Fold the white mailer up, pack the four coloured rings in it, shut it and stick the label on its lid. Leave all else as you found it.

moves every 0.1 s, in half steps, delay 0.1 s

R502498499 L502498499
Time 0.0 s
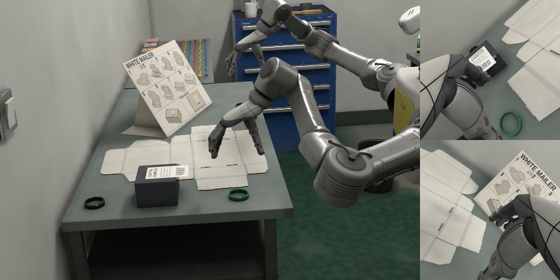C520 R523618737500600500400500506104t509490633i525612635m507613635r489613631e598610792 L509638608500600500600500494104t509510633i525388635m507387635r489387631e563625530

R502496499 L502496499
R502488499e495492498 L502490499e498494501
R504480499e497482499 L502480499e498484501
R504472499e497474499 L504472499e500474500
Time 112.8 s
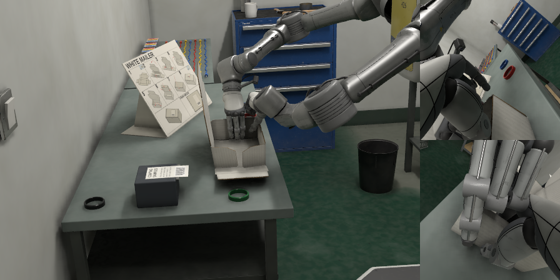C520 R513665712500600500500500400003t517542633i524561634m507562635r489563630e572591794 L525653712468583546495547412045t512492634i516407635m507453581r489456571e567604587

Rt496526488i499487495m499493497r500498499 L504506498
Rt494518493i499491497m499495498 L508516496500502500500
Rt493513495i497494498m499496499r500499500 L508518498
Rt494510496i498495498m500497499r500501500 L504516498
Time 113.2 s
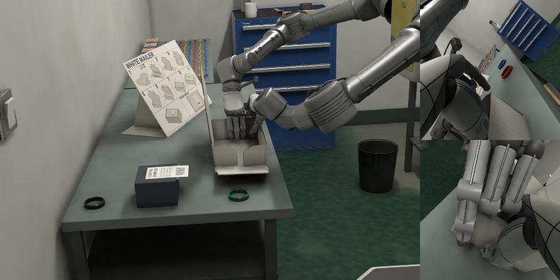C520 R513665712500600500500500400004t517541633i525562635m506562635r489563630e571590794 L525656712469583546494546412045t512492634i516407635m507453581r489456571e567604587

Rt495509497i499497499m500498500 L502518498
Rt495507497i500497499 L502518500t500501499
Rt496507498i500498500m500499500r499502501 L504520500
Rt496506498 L504526500
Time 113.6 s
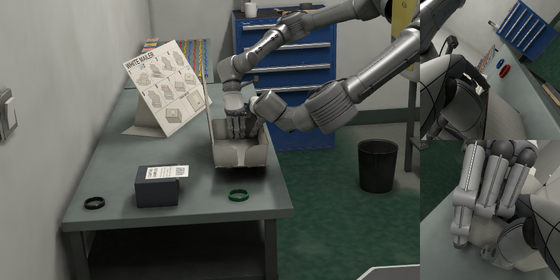C520 R513665712500600500500500400006t517540633i525562635m507562635r489565630e571590794 L525657712469583546493546412045t512492634i516407635m507452579r489456571e567605588

Rt496506498i500499499 L502532500
Rt496505498 L502536500m500501502
Rt496505498 L502538500
Rt496505499
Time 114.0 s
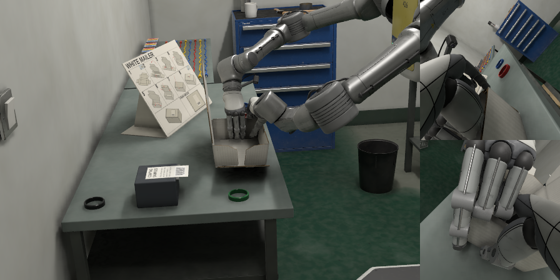C520 R513665712500600500499500400006t517540634i525563635m507562635r488566631e571591794 L525658712469583546493546412047t512492633i516407635m507451577r489456571e567605588

Rt497505499m500499500 L504536500502498500500t500501501m500502503
Rt497505498i500499500 Lm500503504
Rt497505498
R496498500t497505498 Lm500504504
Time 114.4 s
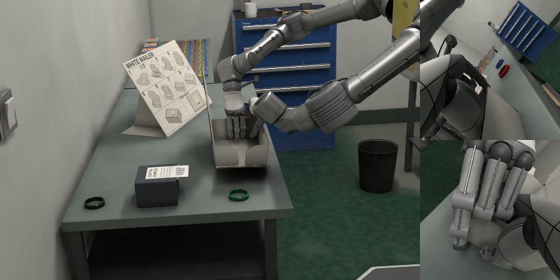C520 R513665712500600500499500400006t517540634i525563635m507563635r488566631e571591794 L525658712470583546493547412048t511493634i516407635m507450576r489456571e567605588

R490498500t497505499 Lt500499500m500505504
R484496500t497505499 Lm500505505
R482496500t497505498m500498499 Lm500505505
R482498500t497505498m500497499 Lt500499500m500505505
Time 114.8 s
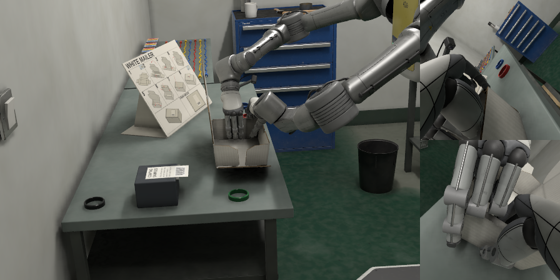C520 R511665712500600500499500400007t517540634i525563635m507563636r488566631e570591793 L525658712470583547492547412047t512492634i516407635m507451577r489456571e567605588

R482498500t497505498 Lm500505506
R486496500t497505499 L502528502m500506506
R492496502t497505499 L502510502m500505507
R496498502t497505499 L496498502500496496500
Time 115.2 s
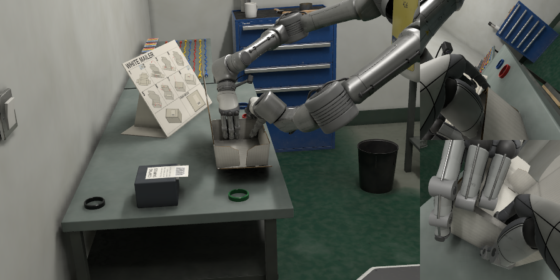C520 R508664711501600500500500400006t517541634i525563635m507564636r488566631e569591791 L525657712470583547493547412045t512492634i516407635m507455580r489456571e567605588

Rt497504498 L488490502500494490500
Rt497505498i499497500m499496498 L484488502500494488500t500499499
Rt497505498 L490496500502498490500t500500499m499498498
Rt497505498 L498506498m500496496
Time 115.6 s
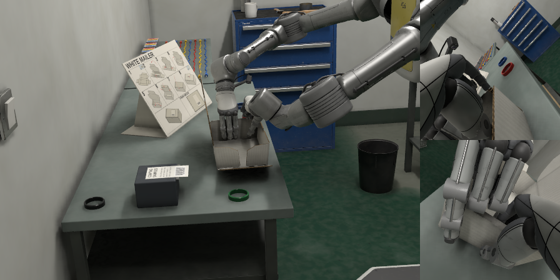C520 R507664712500600500500500400006t517540634i525562636m506563636r488566631e569591791 L522656712475585546499547412042t512491633i516407635m507457584r489456571e564601589

Rt497505498i500499499 L500512498500498498500t500501501m500496496
Rt497506498 L502516498m500497498
Rt497506498 L502520500
Rt497506499 L502524500
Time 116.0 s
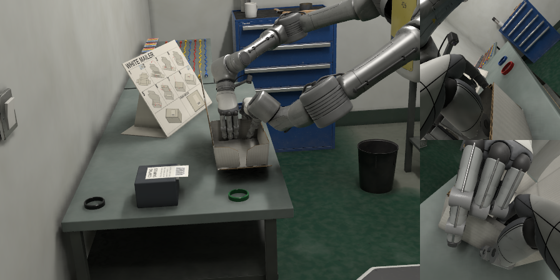C520 R507664712500600500499500400007t517540634i525562635m506563635r488566631e569591791 L522658712476585546500547412046t512492634i516407635m507452579r489456571e565602590

Rt497506498 L504530500m500500501
Rt497507498 L504534500m500502502
Rt497507498
Rt497507498i500497499 Lm500504504
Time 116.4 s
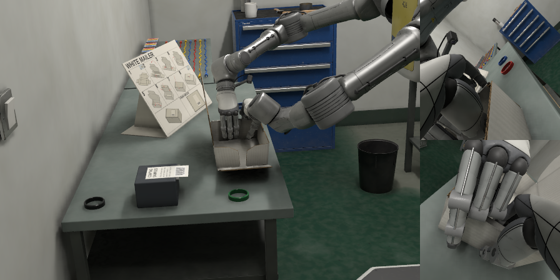C520 R507664712500600500499500400007t517539634i525562635m506562635r488566631e569591791 L522658712475585547500548412047t512492634i516407635m507450577r489456571e565603590

Rt497507498
Rt497507498 Lm500505504
Rt497507498 Lm500505504
Rt497507498i499499500
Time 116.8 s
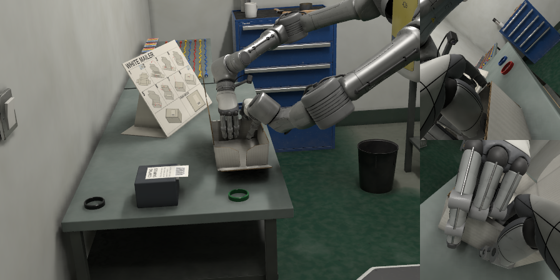C520 R507664712500600500499500400006t517539634i525561634m506562635r488566631e569591790 L522658712475585547500548412046t512492634i516407635m507452578r489456571e565603590

Rt497507498
Rt497507498 Lm499504503
Rt497507497m500498499 Lm499504504
Rt498505499m500499500
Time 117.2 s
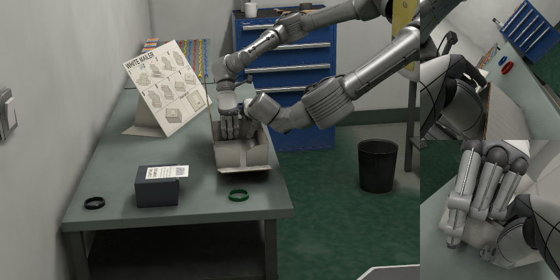C520 R507664712500600500499500400007t517539634i524561635m506562635r488566631e569591791 L522658712475585547500548412046t512492634i516407635m507453578r489456571e565603590

R502498498502498500500t499501500i500499500 L504532500m500504504
R504496496t500499500i500501500m500501500 L504534500
R504496494502498500500r500501500 L502536500
R502498494504498500500t500501499i500502500m500502500r500502500 L502536500m500503504
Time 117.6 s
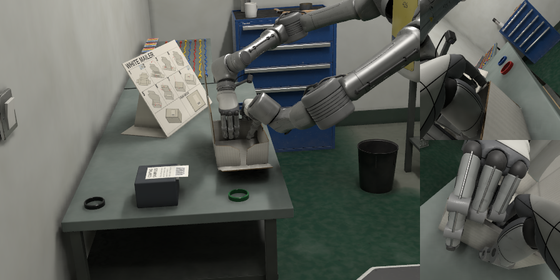C520 R508664711500600501501501400010t516536635i524562635m506563635r488566631e569590790 L522659712475585547500548412045t512492634i516407635m507454579r489456571e565603590

R502498496504498500500t500501499i500502500m500502500r500502500
R502498496502498500500t500500499i500504500m500504500r500504500
R502498496502496500500t500497499i500507500m500507500r500507500
R502498496504496500500t499493499i500510501m500509500r500510500 L502536502496500498500m500502504
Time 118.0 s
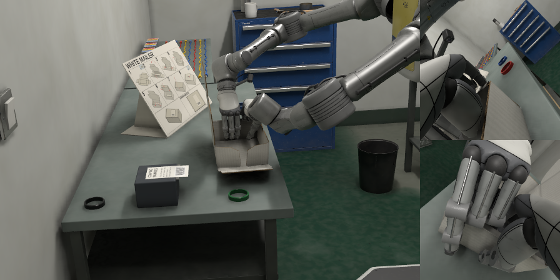C520 R509664710500600504503504400018t515532635i524565635m506566635r488570631e568590789 L522659712475585547499549413045t512492634i516407635m507454579r489456571e566603590

R502498496t499490498i501512500m500511500r500511500
R502498498502498500500t498487498i501512500m500511500r500511500 L500534502
R502498498504498500500t498490500i500510500m500510500r500510500 L500522504496498498500
R502500498504498500500t499496501i500506500r500505500 L500508506496496498500
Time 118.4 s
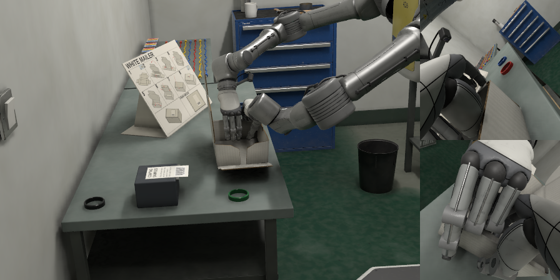C520 R509663709500600506505506400043t514520633i525579635m506579635r488583631e567589788 L522659712475585547499548412046t512492634i516407635m507453581r489456571e565603590

R500506500 L500494506m499503501
R502512500r501498500 L500480504498496500500m500502501
R504514500 L500460504m500500499
R504512500r500498500 L504442502m500497498
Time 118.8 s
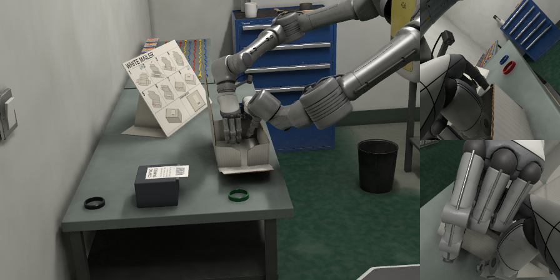C520 R509665709500600507505507400050t513518634i525583635m506584635r489586631e567590788 L521656713475586545502547412044t512492634i516407635m506457583r489456571e565603590

R506512500 L504432500m500497498
Ri500501501 L502436498
R504510500e494500492 L500462500
Ri501502501
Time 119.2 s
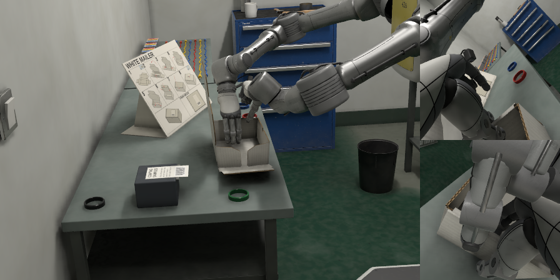C520 R509665709500600506505506400048t513518634i524582635m506583635r488585631e566590787 L522642713474586545502547412045t512492634i516407635m507454581r489456571e561592587

Ri501503501
Rm501502501
Ri501504501 L502496492498500498500
L502484464486500492500
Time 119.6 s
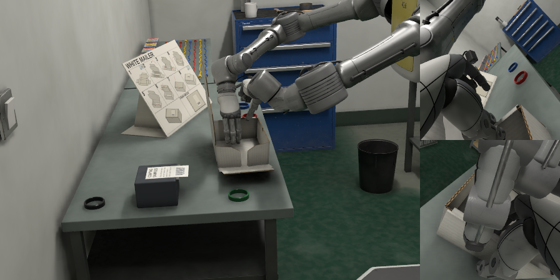C520 R509665709500600506505506400048t513518634i525582635m507583635r488584631e566589787 L522642713475586545502547412045t512492634i516407635m507454581r489456571e561592588

Ri501505501m500502501 L501472434476500488500
L499470412474498488500
L497474400476498488500
Ri500505501 L497478396478500488500
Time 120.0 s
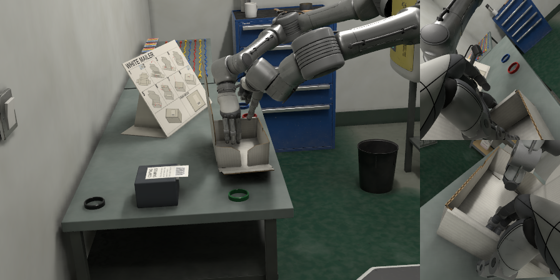C520 R509665709500600506505506400049t513518634i525582635m507584635r488584631e566589787 L522638697481593530506532405045t512492634i516407635m507453581r489456571e558570582

Ri500506501 L493480396478500488500
L489480398478500488500
Ri501507500 L485478398478500488500
L483476398478500488500e516382542
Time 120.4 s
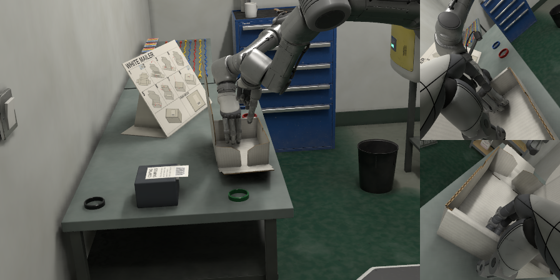C520 R509665709500600506505506400049t513518634i525582636m506583635r488584631e566589788 L520634674489598516508517402045t512492634i516407635m507453581r489456571e561540580

Ri501507500 L485476398480498490500e518402542
L489476396480498490500e518424532
Ri501507501m500502501 L491476396480500490500e520458500
L497480394482500490500e522488468
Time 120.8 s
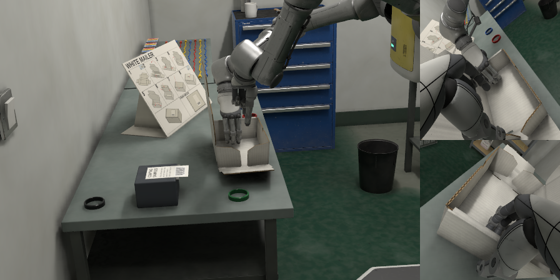C520 R509665709499600506505506400049t513518634i525583635m507584635r488584631e566589788 L517628651496600502510503401045t512492634i516407635m507453581r489456571e566519585

Ri501507501 L505486402484500492500e522502458
L507494440490500494500e510504478
L502498480e498504500
Le494504506
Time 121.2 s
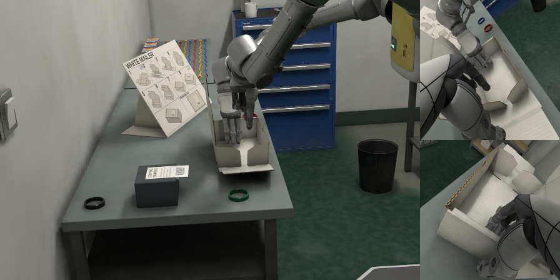C520 R509665709500600506505506400049t513518634i525582635m507583635r488584631e566589788 L517626635500600494510494401045t512492634i516407635m507453581r489456571e571517577

Ri501508501
L502500500
Li500499501
Ri500508500 Lt500502500i501496501m500500505r500501501
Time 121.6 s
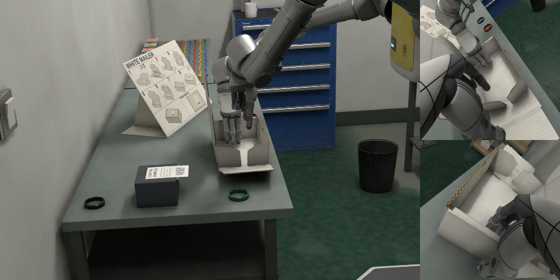C520 R509665709500600506505506400049t513518634i525583636m507584635r488584631e566589788 L517626635501600493510493401046t512492634i516407635m507453581r489456571e571517577

Lt499508500i504490501m499496523r500502516
Lt498514499i506486500m498472545r499487544
Lt498515498i507487499m500446547r498454557
Lt498511499i505491499m501447529r499438541
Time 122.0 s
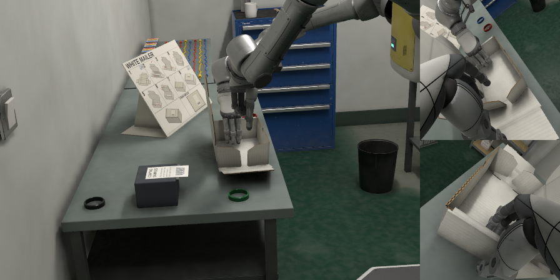C520 R509665709500600506505506400050t513518634i525584635m506584635r488584631e566589788 L517626635501600493510493401069t510502634i521394636m505440618r488454604e571517577

Ri501507501 Lr501446515
Lm501481500r501473501
Ri501506501 Lr501487498
hold
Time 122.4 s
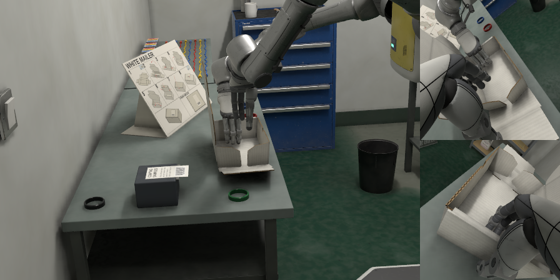C520 R509665709500600506505506400050t513518634i525585635m506584635r488584631e566589788 L517626635501600493510493401104t509510633i525387635m507389635r488390632e571517577

L502504498496500500500t501495501i500504501m500504500r500501499
Ri501505501 L502522496486500500500t501492501i500508501m500509500r500506500e484510520
L502540492480500498500t502490500i500510500m500512500r500510500e476520526
L500546490476500498500t501491500i500509500m500505500r500506500e472522532
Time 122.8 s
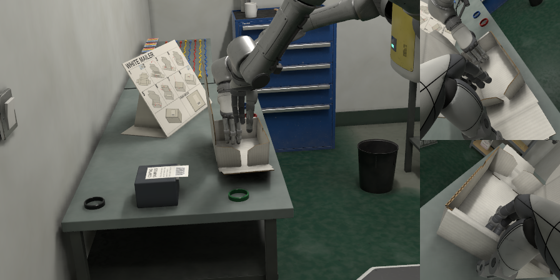C520 R509665709500600506505506400050t513518634i525585636m507584636r488584631e566589788 L518631634501599485510485402090t510502634i525396636m507397635r489394631e569519580

Rm500502500 L500546492476502498500t501497500i500503500m500504500r500505500e472524532
L502546494480502498500t500498500m500501500r500504500e472526532
Ri500505500 L502546494486500500500t500490501i500505501m500504500e476530524
L502548496t500498500i500501500m500501500e480542508
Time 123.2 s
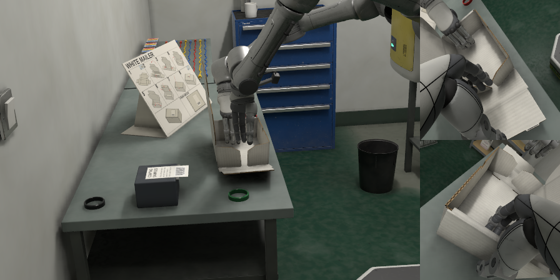C520 R509665709500600506505506400051t513518634i525585636m507585635r488584631e566589787 L518640632503596471508471405082t511498634i525399636m507400635r489400631e564522585

Ri500504500 L502546498498500500500t500495500i500501500m500502500e484550494
L502548498t499504499i500499499m500499500e486554490
Rm500500501 L502542504e488548494
L502522516e490532502
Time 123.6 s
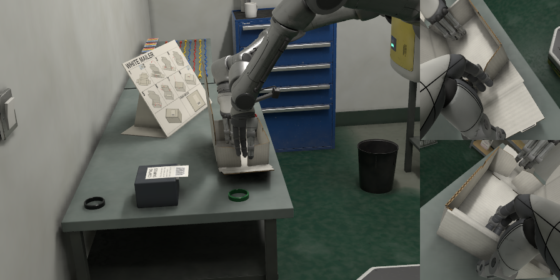C520 R509665709500600506505506400050t513518634i525584635m506585635r488584631e566589787 L518651631503595469509469405077t511494634i525401636m507401635r489401631e561531585

L500504524e490520510
L500498528
L500498528
Ri501504501 L500498530m500501500e490514516
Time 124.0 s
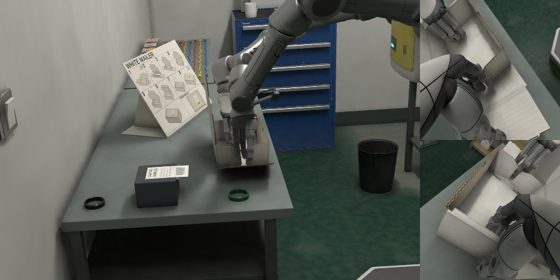C520 R509665709499600506505506400050t513518634i525584635m506584635r488584631e566589787 L517653636503595469509469405079t511497634i525402635m506401635r489401631e559535586

L500498530e492514512
L500500528e492512514
L500500524e492512514
L500498514
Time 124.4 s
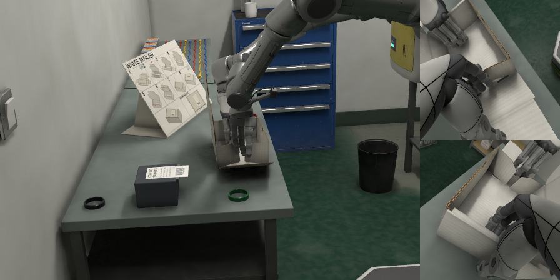C520 R509665709500600506505506400050t513518634i525584636m506584636r488584631e566589788 L517653642503595469509469405079t511497634i525402635m506401635r489401631e558536590

Rm501500500 L502494500r500499500
L502480488502500500500i501499500e508498480
L504462478504500500500e516498460
Ri500503500 L504444474510500500500i500499500e529500436
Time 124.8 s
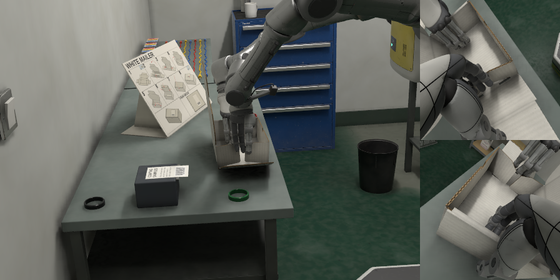C520 R509665709500600506505506400050t513518634i525584636m507584635r488584631e566589787 L517650642503595470509470405079t511497634i525402635m506402635r489401631e558536589

L504432468518500502500e539502420
Rm499500500 L504432456524500502500e553508404
L504434444528500502500e559520402
Ri500503501 L507438438532500500500e563526409
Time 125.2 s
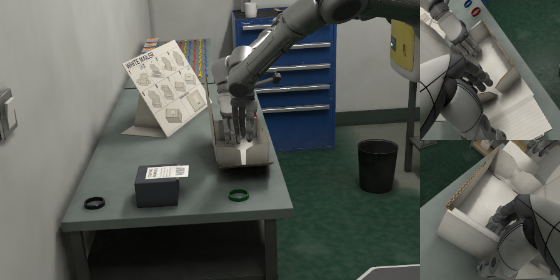C520 R509665709500600506505506400050t513518634i525584635m507584635r488584631e566589787 L518636634501599484509484402079t511497634i525401635m506402635r489400631e568535571

L504448446528500500500e557524426
L502472470516500500500
hold
Ri501504501 L500500504500500500500
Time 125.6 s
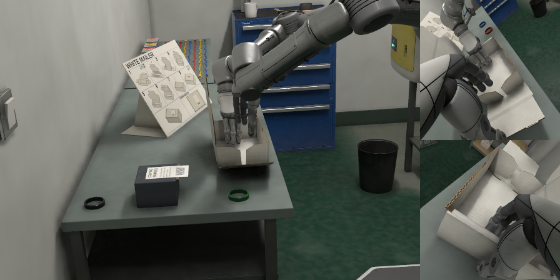C520 R509665708500600506505506400049t513518634i524583635m506584635r488584631e566589787 L518627626500600500509500400079t511497634i525401635m506402635r489400631e579539555

hold
hold
hold
L500520516486500498500
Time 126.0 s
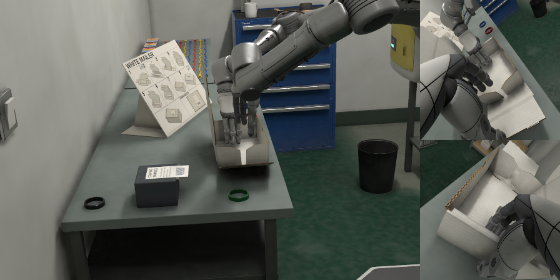C520 R509665708500600506505506400050t513518634i525583636m506584635r488584631e566589787 L518627626500600500509500400079t511497634i525401635m506402635r489400631e579539555

Ri501504500 L500542530470498496500
L498548538464498498500
L498548536466500498500e441484588
L500554524474500498500e453510566
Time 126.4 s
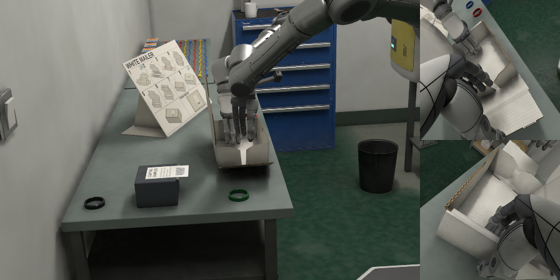C520 R509665708500600506505506400050t513518634i525584635m506585635r488584631e566589787 L518637632503597477509476403079t511497634i525401635m506402635r489400631e568534571

Rm500499500 L502560514484500500500e464530546
Rm500498500 L502564504
L502560504
L502538516
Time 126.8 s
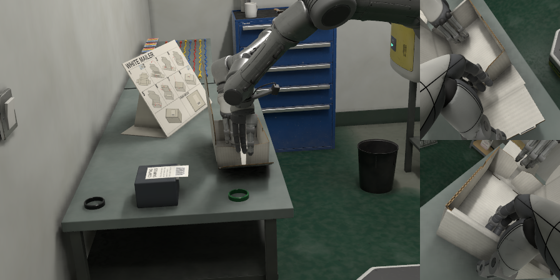C520 R509665708500600506505506400050t513518634i525584635m506584635r488584631e566589787 L518650633503595470509469405079t511497634i525401635m506402635r489400631e563539577

L500512534
L498500540
L498498542
Ri500504501m501499501 L500500542
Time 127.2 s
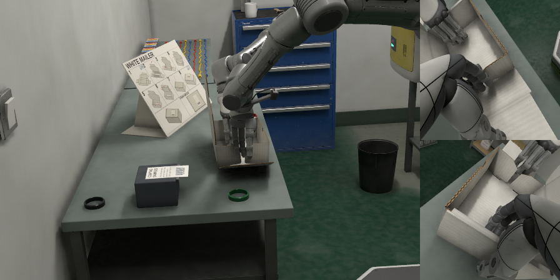C520 R509665709500600506505506400050t513518634i525584635m506584635r488584631e566589787 L517653641503595470509470405079t511497634i525402636m506402635r489400631e559542583

L500500538
L500500522r500501500
L500496506
L502484488
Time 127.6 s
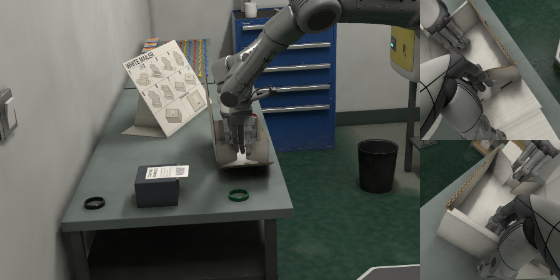C520 R509665709500600506505506400050t513518634i525584636m507583635r488584631e566589787 L517653646503595470509470405079t511497634i525402636m506402635r489401631e557542587

L504468474
L504450466506500500500r500499500
L504436464514500500500
L506430452522500502500
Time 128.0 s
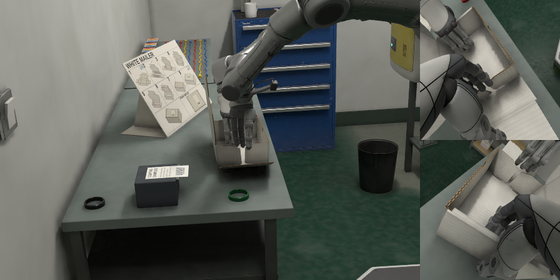C520 R509665709500600506505506400049t513518634i525584636m507583636r488584631e566589787 L517645641502596473509473404079t511497634i525401635m506402635r489401631e561538582

Rm499500500 L506430440528500502500
L507434432532500502500
L505440436532500502500
Rm500501500 L504464460520500500500
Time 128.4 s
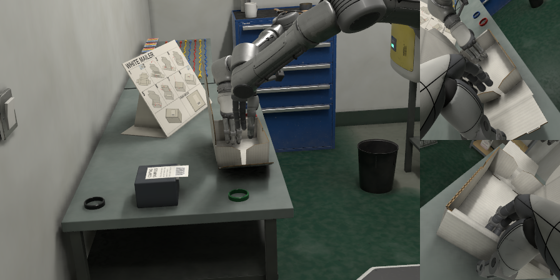C520 R509665708500600506505506400049t513518634i525584636m506583635r488584631e567589788 L518630629500600494509494401079t511497634i525401635m506402635r489401631e574539561

L502488488
hold
hold
hold
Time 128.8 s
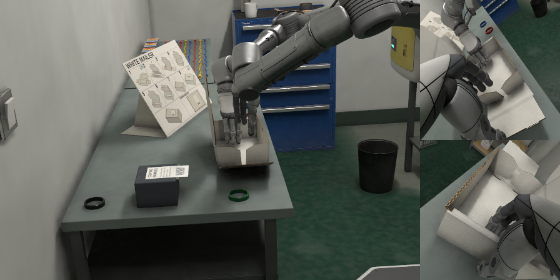C520 R509665709500600506505506400050t513518634i525584635m506584635r488584631e566589787 L518627626500600500509500400079t511497634i525401635m506402635r489401631e580541554

hold
L504512488510498502500t501495500i500503500m500504500r500504500
L504522478520496504500t501492500i500507500m500507500r500507500
L504526472522494504500t502489500i500510500m500510500r500510500
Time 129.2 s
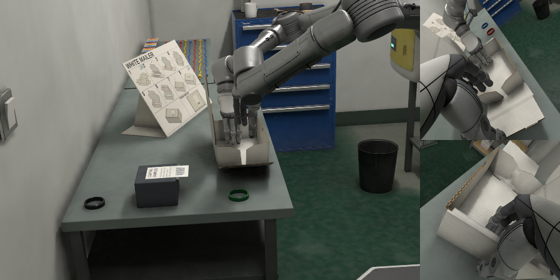C520 R509665709500600506505506400050t513518634i525584635m506584635r488584631e566589787 L519629624499600505510505401075t511494634i525403635m506404635r489403631e581543553

L504526472522494504500t502489500i500511500m500510500r500511500
L504528474522494504500t502489501i500511500m500511500r500511500
Ri501504500m501501500 L504528474522494504500t502490501i500511500m500511500r500511500
L506526474522494504500t501491500i500511500m500511500r500511500
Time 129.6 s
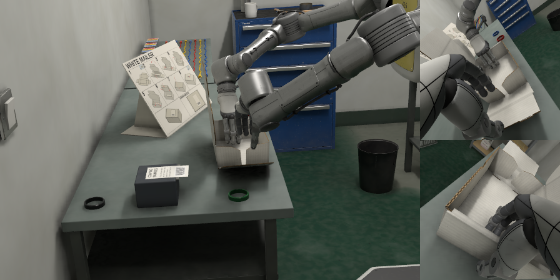C520 R509665708500600506505506400050t513518634i525584635m506584635r488584631e566589787 L519635618495597524515524404045t514479634i525418635m506419635r489418631e590557543

L506526474524494504500t501491500i500511500m500511500r500511500
L504526474524494504500t501497500i500505500m500505500r500505500
L504528474522494504500t500497500i500504500m500504500r500504500
Rm500501501 L504528474522494504500t500500499i500501500m500501500
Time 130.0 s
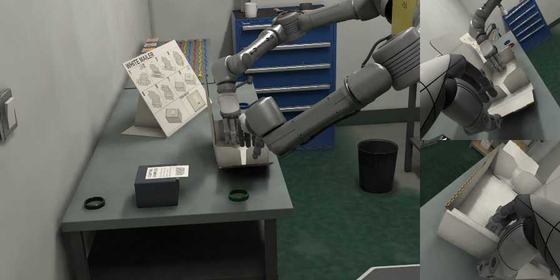C520 R509665708500600506505506400050t513518634i525584635m507584635r488584631e566589787 L520641613491591540518541411029t515473634i525428636m506428635r489428631e597568539

L506526476522494504500t501491498i500506499m500503499r500501500
Ri500503501 L506526476522494504500t500499500i500501500m500501500
L504528478520494504500t500499500i500501500m500501500
L502534488516496504500t500490497i499506498m500503499
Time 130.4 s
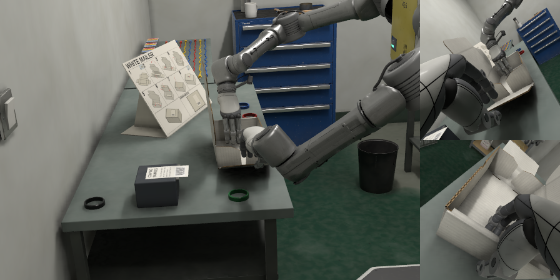C520 R509665708500600506505506400049t513518634i525584635m507583635r488584631e566589787 L520646608487584553520555419022t515468633i525431635m506430635r489429631e600576538

Rm500501501 L502540498514498504500t500500501i500499500m500499500
L502544502514500504500
Ri500504501 L502542504512500504500t499506502
L500536514512500502500
